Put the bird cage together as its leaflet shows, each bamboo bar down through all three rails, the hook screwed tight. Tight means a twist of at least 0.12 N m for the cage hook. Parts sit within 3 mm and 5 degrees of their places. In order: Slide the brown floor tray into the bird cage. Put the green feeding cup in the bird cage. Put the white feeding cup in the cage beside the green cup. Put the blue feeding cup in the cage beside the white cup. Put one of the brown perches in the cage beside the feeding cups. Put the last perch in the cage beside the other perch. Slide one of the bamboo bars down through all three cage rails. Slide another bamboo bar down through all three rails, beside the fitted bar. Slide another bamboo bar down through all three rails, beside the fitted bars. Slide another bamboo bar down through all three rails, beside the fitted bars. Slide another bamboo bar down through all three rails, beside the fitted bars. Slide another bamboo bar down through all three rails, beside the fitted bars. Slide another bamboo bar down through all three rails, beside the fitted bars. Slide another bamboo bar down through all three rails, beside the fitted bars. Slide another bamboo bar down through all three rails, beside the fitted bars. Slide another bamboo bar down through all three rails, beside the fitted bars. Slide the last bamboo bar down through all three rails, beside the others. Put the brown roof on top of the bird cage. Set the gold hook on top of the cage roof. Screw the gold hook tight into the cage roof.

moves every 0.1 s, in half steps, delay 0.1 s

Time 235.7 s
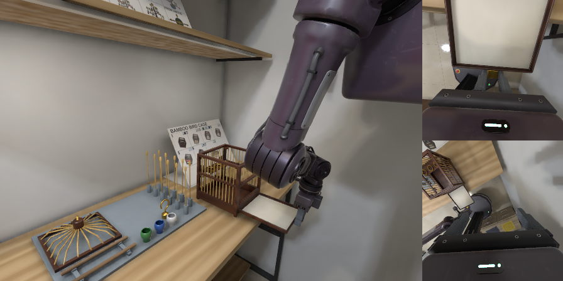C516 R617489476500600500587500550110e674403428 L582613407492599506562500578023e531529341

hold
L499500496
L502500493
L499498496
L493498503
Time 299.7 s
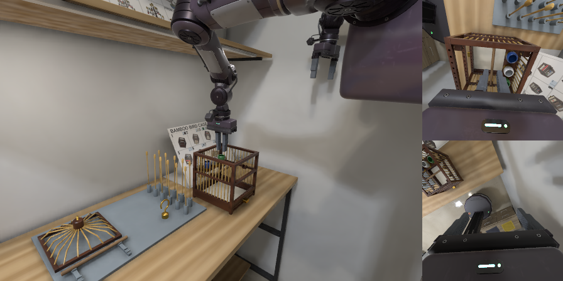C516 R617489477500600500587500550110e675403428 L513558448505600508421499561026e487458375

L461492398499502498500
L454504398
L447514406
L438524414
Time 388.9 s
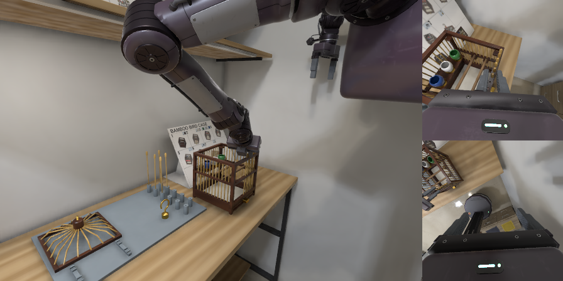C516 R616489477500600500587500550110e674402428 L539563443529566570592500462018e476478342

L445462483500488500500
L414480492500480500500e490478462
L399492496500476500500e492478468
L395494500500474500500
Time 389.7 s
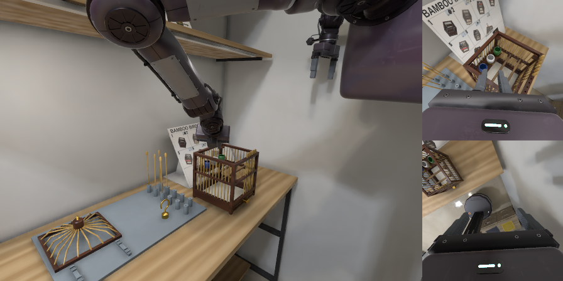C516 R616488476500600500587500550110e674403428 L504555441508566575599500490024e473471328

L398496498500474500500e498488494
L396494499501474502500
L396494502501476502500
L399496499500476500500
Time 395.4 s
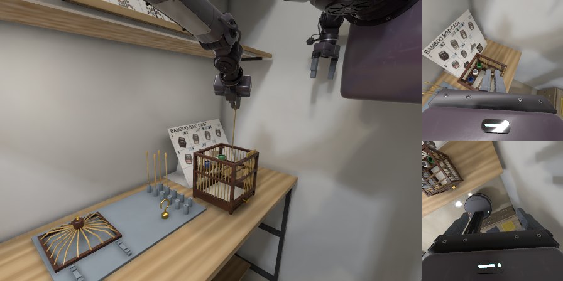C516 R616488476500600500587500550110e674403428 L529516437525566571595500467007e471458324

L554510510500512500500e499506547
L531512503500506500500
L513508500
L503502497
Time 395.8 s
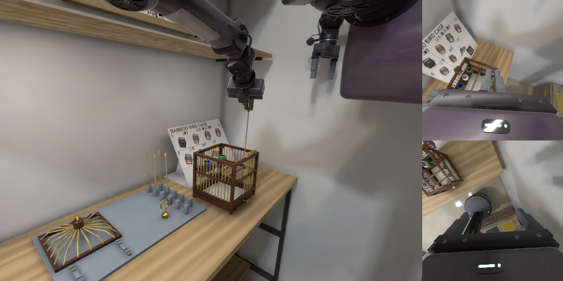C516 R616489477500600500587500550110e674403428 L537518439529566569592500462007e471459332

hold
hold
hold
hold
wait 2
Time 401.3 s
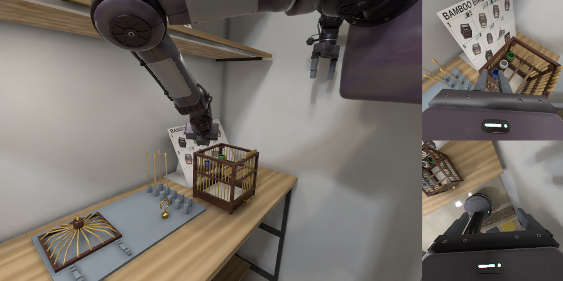C516 R616488476500600500587500550110e674403428 L489555447499566575600500502024e473471330

L393496520500470500500e501498520
L395496520500472500500e501500527
L403494519501474502500e502502524
L422494514500480503500
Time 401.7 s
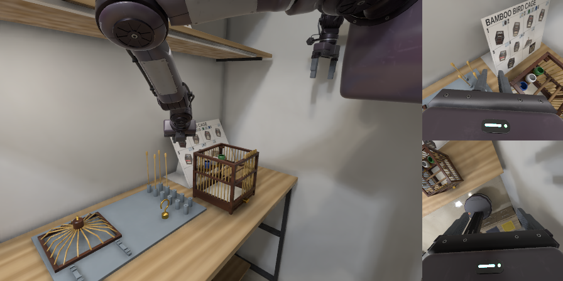C516 R616489476500600500587500550110e674403428 L466554452483565574597499523024e473471334

L447494507498486501500
L471496503500492500500
hold
hold
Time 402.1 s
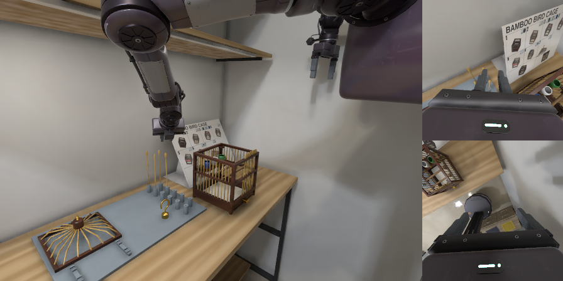C516 R616488476500600500587500550110e675403428 L458554454478566572595500530024e473472336

hold
hold
hold
L499522498
L496544498500498497500
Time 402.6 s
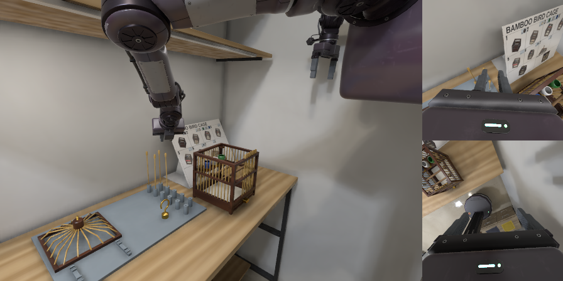C516 R616488476500600500587500550110e674403428 L457556454477566572595500530024e473473336

L496552498
L497548500500500497500
L500544500
L500532500e509516524
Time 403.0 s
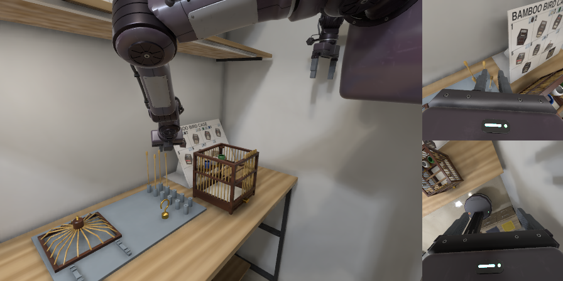C516 R616488476500600500587500550110e674403428 L456567454479566572595498530024e475478340

L502516499e505506516
hold
hold
L502498499502500499483
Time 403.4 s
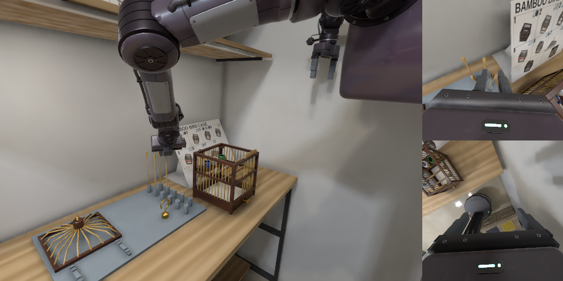C516 R616488476500600500587500550110e675403428 L456569454479566572595498530024e476479341

L502498499
hold
hold
hold
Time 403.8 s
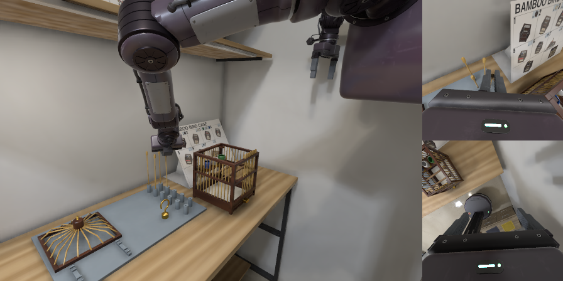C516 R616488476500600500587500550110e674403428 L456569454479566572595497530007e476479341

hold
L502492499501500502497
L502468499
L500438497
L500418497
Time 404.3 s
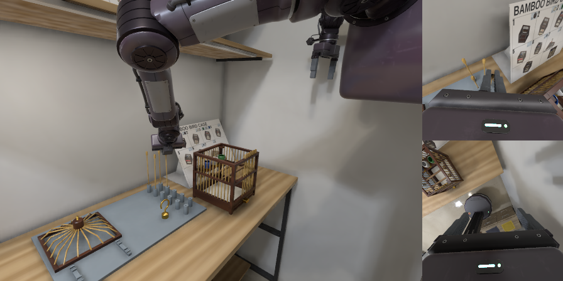C516 R616488476500600500587500550110e674403428 L456565454479565573595497530007e474476339

L506410495e488458479
L528408487498508501500
L555412479498518501500
L571418471500522500500
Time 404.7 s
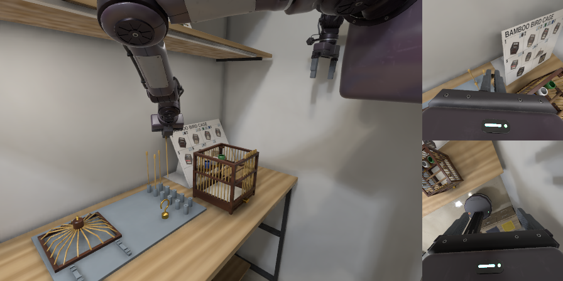C516 R616488476500600500587500550110e675403428 L460545452481566573596498526007e472467330

L579422467500524500500
L585428468500526500500
L589436470498526501500
L595444472498526501500
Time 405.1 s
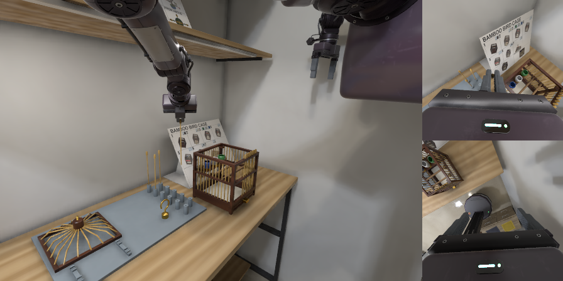C516 R616488476500600500587500550110e674403428 L478529445495566575600498508007e472462319

L604454476500528500500
L609466479500528500500e499486498
L613474481500528500500
L616486484500528500500
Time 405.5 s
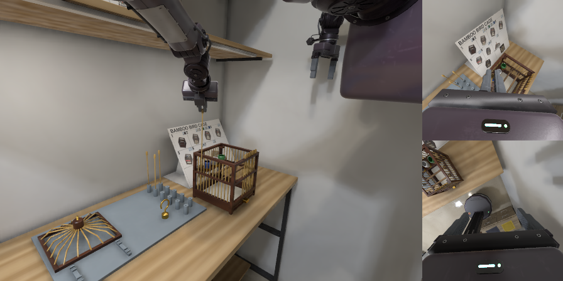C516 R616488476500600500587500550110e674403428 L500519440509566575599499488007e472459317

L615494487500526500500
L609498489500524500500
L598500491500522500500
L575500491500516500500
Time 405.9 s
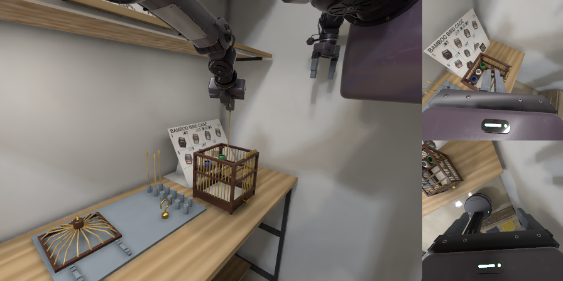C516 R616488476500600500587500550110e674403428 L525518438523566571595500469007e472460324

L555498492500512500500
L529498495
L509498495500502500500
hold
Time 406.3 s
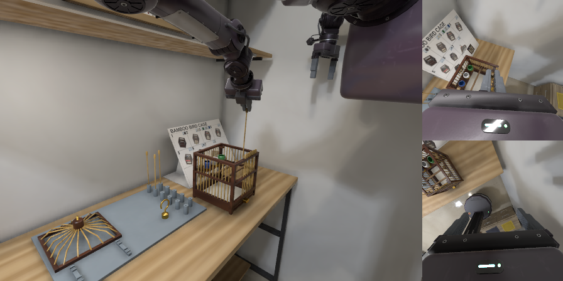C516 R616488476500600500587500550110e674403428 L535518437528566569593500462007e471461327

hold
hold
hold
L500500500
hold
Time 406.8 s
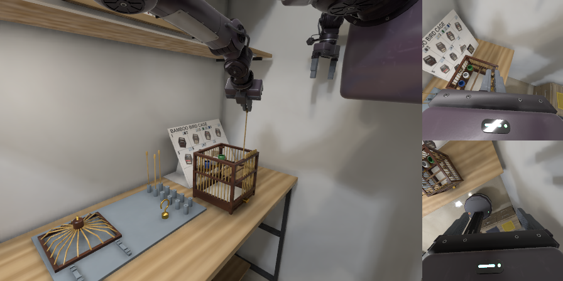C516 R616488476500600500587500550110e674403428 L534518437529566569593500462007e471461327

L500500497
hold
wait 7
L503500500
L504504502
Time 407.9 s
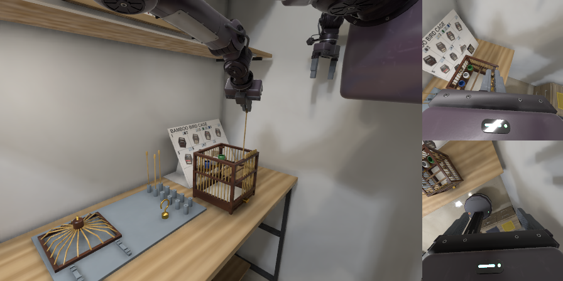C516 R616488476500600500587500550110e674403428 L534519437529566569593500462007e471461328

L504508502e500494513
L503512500e502498512
L501512502
L502512499
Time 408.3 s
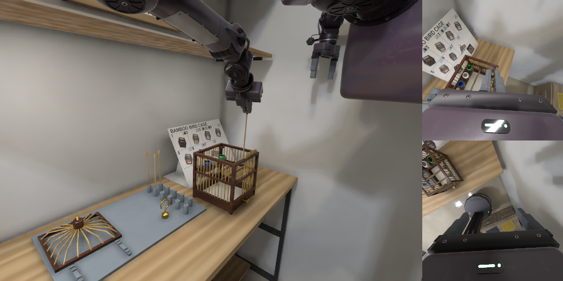C516 R616489476500600500587500550110e674403428 L535521438529566569593500462007e471461329

L500506497
hold
hold
L500516497
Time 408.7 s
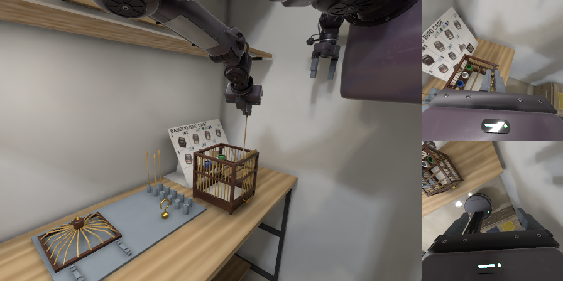C516 R616488476500600500587500550110e674403428 L535522438529566569593500462007e471461329

L501534494501500502500
L501542494
L499540496503500500500
L500538497
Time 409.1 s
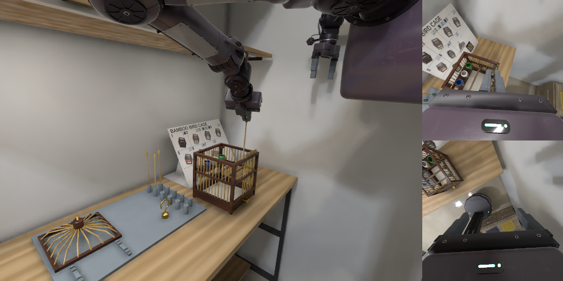C516 R616488476500600500587500550110e674403428 L535530438528566570593500462007e472465329

L501534494
L502530496
L500526497
L500524497
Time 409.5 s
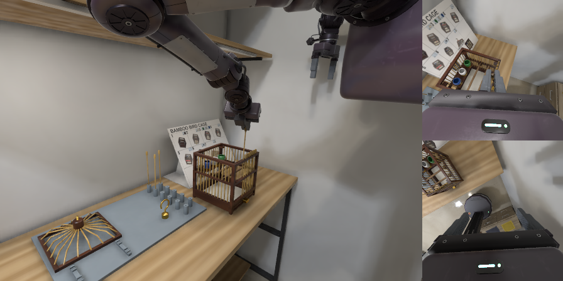C516 R616488476500600500587500550110e674403428 L535537437528565570593501462007e472468330

L500524497
L500524497
L502528496e503508513
L502546499e504516517
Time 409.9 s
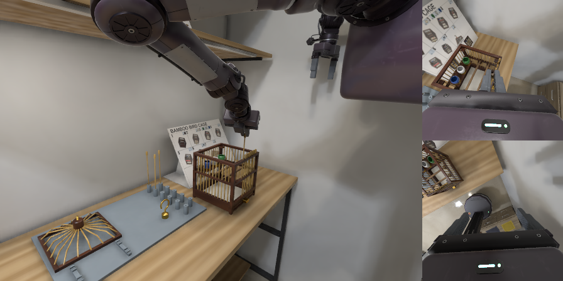C516 R616488476500600500587500550110e674403428 L535543437528565570593501462007e473470331

L499564498e505526516
L500568497e508530519
L500562497e509528521
L500548497
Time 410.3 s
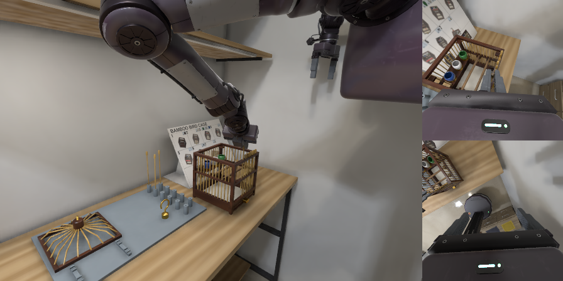C516 R616489476500600500587500550110e674403428 L535557437528565570593501462007e474476335

L500534497
L500518497
hold
hold
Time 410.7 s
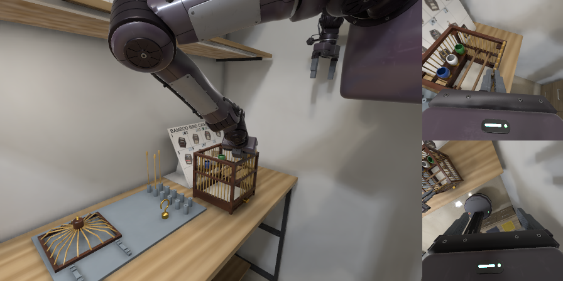C516 R616488476500600500587500550110e674403428 L535563437528565570593501462007e475479336

L500500497500500500511
hold
hold
hold
L500494497500500500506
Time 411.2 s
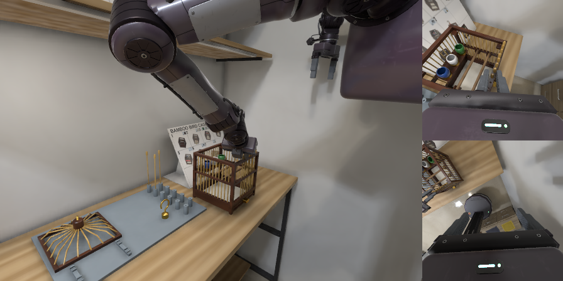C516 R616488476500600500587500550110e674403428 L534564437528565570593501462018e475479336

L493472488500498500500
L475454482500494500500
L440462492502484499500
L408480507500474500500
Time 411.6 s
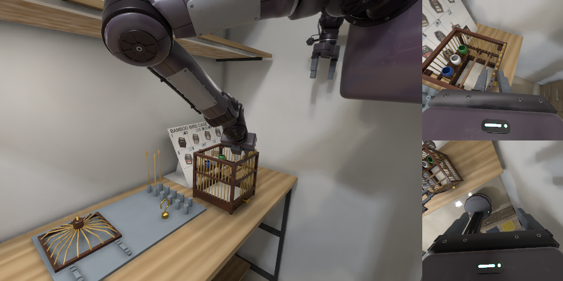C516 R616489476500600500587500550110e674403428 L530557435526565571594500466024e474475329

L393490514500470500500e496484483
L391494518500468500500e497486490
L391496518500468500500e499492496
L391496518500468500500
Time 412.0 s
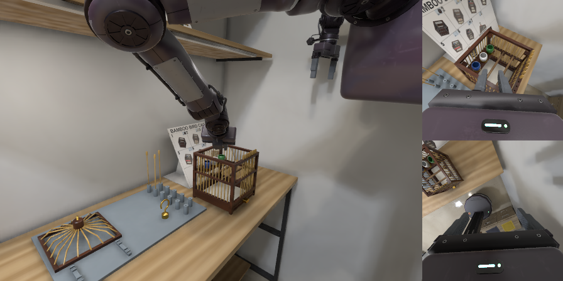C516 R616488476500600500587500550110e674403428 L507555439509565575599500488024e473472326

L392496515500468500500
L393494514500468500500
L392494515500466500500
L393494517500466500500
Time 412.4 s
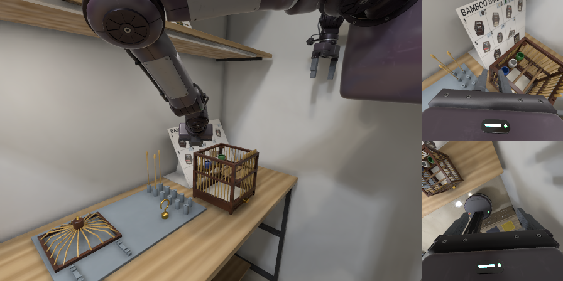C516 R616488476500600500587500550110e674403428 L482555443490565575599500513024e473472326

L393494514498468501500e499498524
L396494514498468501500e499498531
L403494514501470502500e501504530
L418494510501474502500e503506529
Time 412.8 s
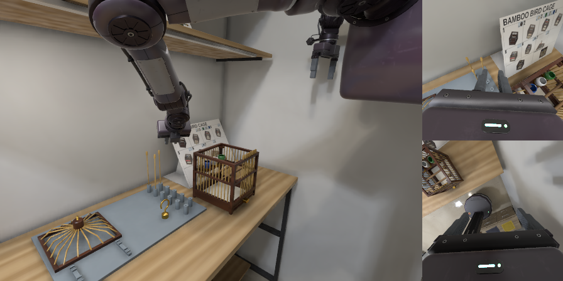C516 R616488476500600500587500550110e674403428 L458554447472566570593500537024e473472331

L440494505500482500500
L464496503500488500500
L484498500
hold
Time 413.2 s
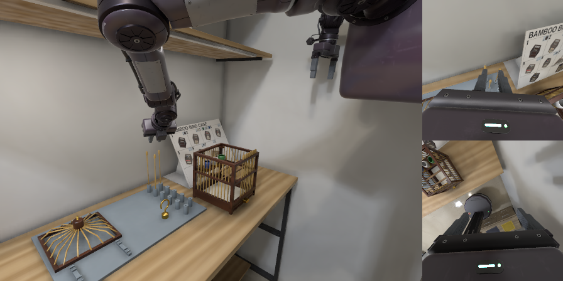C516 R616488476500600500587500550110e675403428 L446554448464566566587500549024e473472334

hold
hold
L502498499
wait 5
L503498497
hold
hold
hold
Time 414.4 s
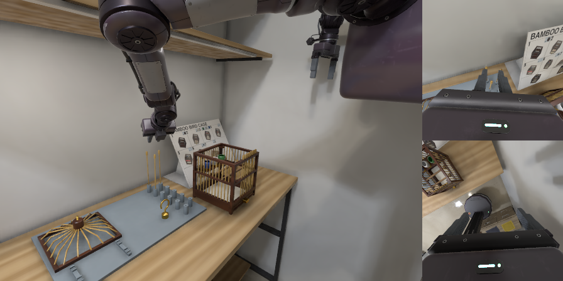C516 R616488476500600500587500550110e674403428 L446554448463566566587500549024e473472334

L503520497
L505544496500500503500
L506554498
L502550499501500502500
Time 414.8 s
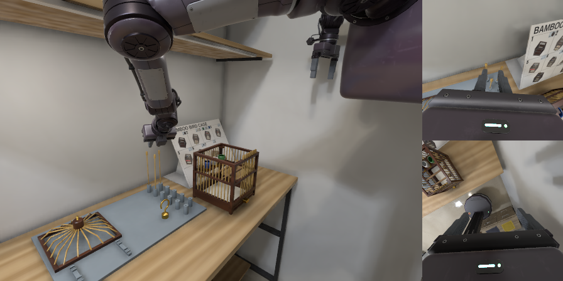C516 R616488476500600500587500550110e674403428 L446561448463565566587501549024e474476336

L503542497501500502500
L503534497
L502516499
hold
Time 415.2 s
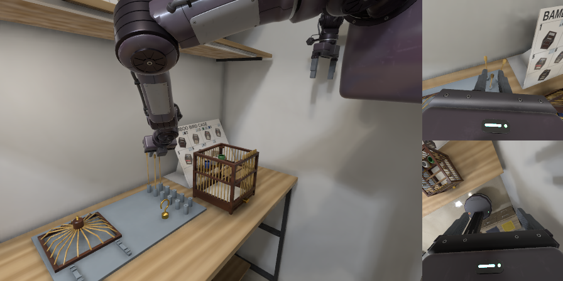C516 R616488476500600500587500550110e675403428 L447569448462565566587501549024e476480339

hold
L502498499500500500483
hold
hold
hold
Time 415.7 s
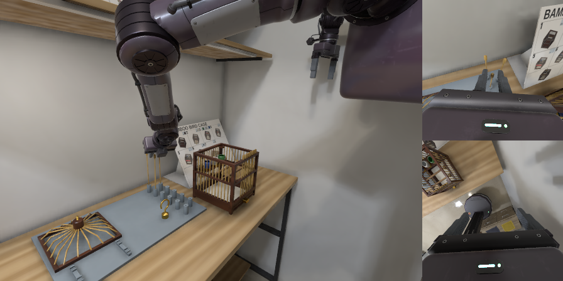C516 R616488476500600500587500550110e674403428 L447569449462565566587501549008e476480339

hold
hold
L502492499500500500497e499494508
L502470499e494482499
L502444499e490472488
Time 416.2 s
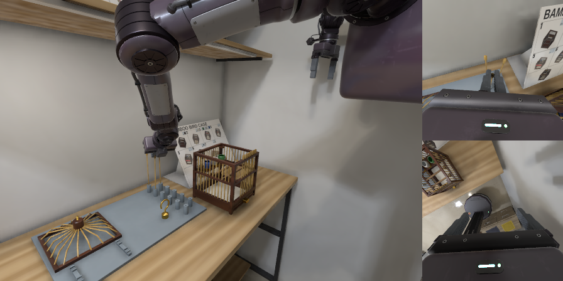C516 R616488476500600500587500550110e674403428 L447568449462565566587501549007e475478338

L503426497
L506418495
L528420490500508500500
L553426486500518500500
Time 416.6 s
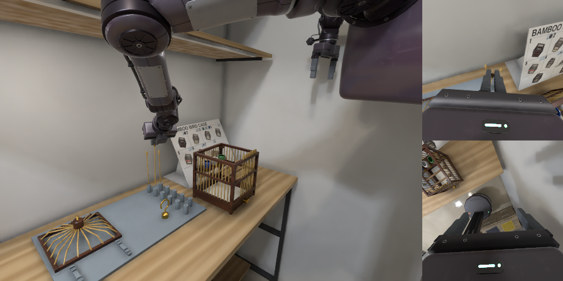C516 R616488476500600500587500550110e675403428 L448552448463565567588501548007e473471331

L573434479500524500500
L585442475500526500500
L590448474499528498500
L592450477499530498500e501476469
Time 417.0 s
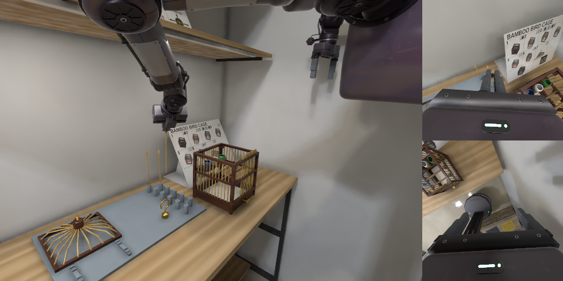C516 R616488476500600500587500550110e674403428 L464538443475565572595501531007e472465320

L594454476499530498500
L595454475500530500500
L595456475500530500500
L598458475499530498500
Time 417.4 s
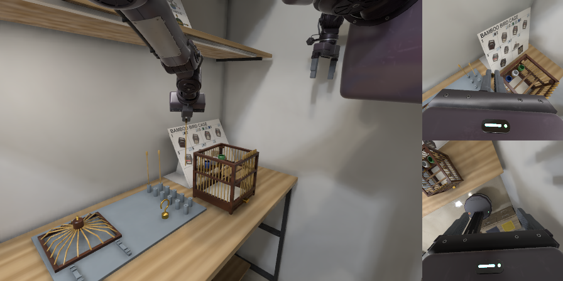C516 R616488476500600500587500550110e674403428 L485528438492565575600501509007e473461313

L600462478499530498500
L603466484500532500500
L604476488499532498500
L605484493499530498500
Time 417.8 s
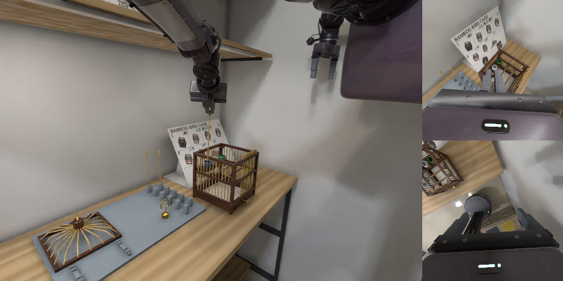C516 R616488476500600500587500550110e674403428 L507520434510566575599501486007e473460313

L598492498500528500500e493498539
L590496500500524500500e494498546
L572498501499518498500
L553500499499514498500
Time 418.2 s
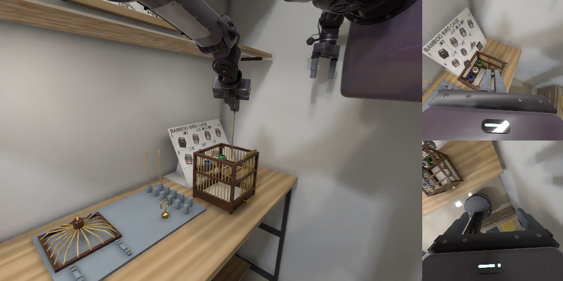C516 R616489476500600500587500550110e674403428 L527518434525566571594500467007e472461321

L529496497
hold
L500500497500502500500
hold
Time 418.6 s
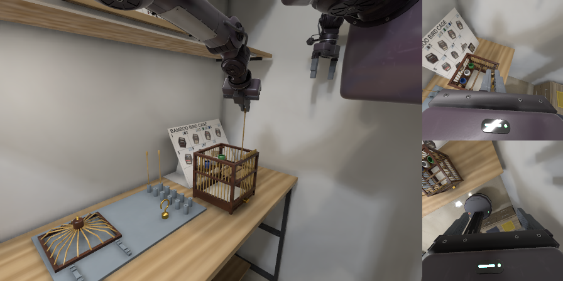C516 R616488476500600500587500550110e674403428 L532518434529566569593500462007e472461323

hold
hold
hold
hold
hold
